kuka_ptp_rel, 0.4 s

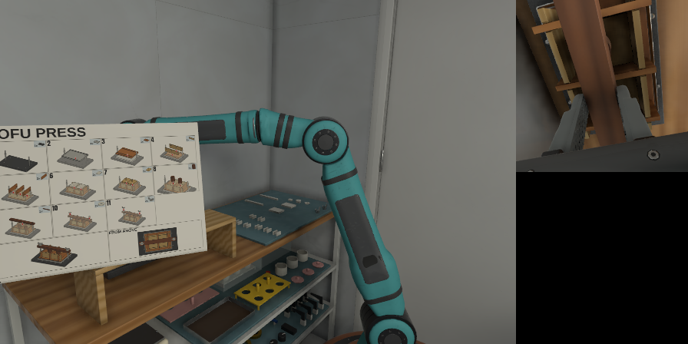R joints -41 16 78 -1 83 -58, 652 502 152, 4 2 -100, -99 -15 -5, 32. Base. Camera -341 890 489, 73 -65 -22, -66 -75 1

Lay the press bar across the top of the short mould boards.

PTP_REL {A1 0.55, A2 0.68, A3 0.00, A4 1.71, A5 1.02, A6 -0.59}
GRIP(22.9)
